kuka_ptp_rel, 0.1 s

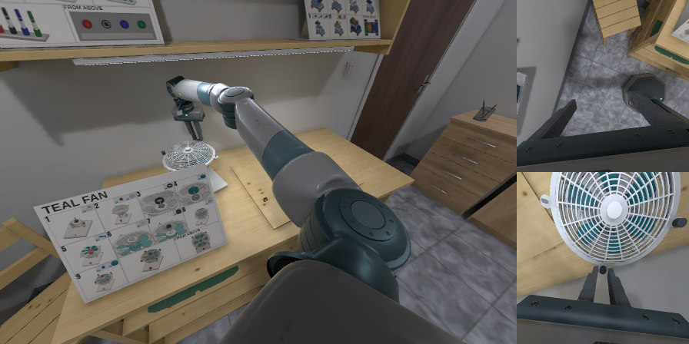R joints 97 35 -104 35 -89 83 -120, 802 -546 167, 10 -18 -98, 87 50 -1, 23. L joints 14 116 5 110 121 -99 21, 378 532 386, 0 0 -100, 0 -100 0, 128. Torso joints 670. Base. Head -56 40. Camera 103 -70 605, 43 -63 -64, -83 -56 0

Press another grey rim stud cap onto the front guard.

R: PTP_REL {A1 0.16, A2 0.07, A3 -0.01, A4 0.13, A5 -0.01, A6 0.13, A7 0.03}
R: GRIP(29.9)
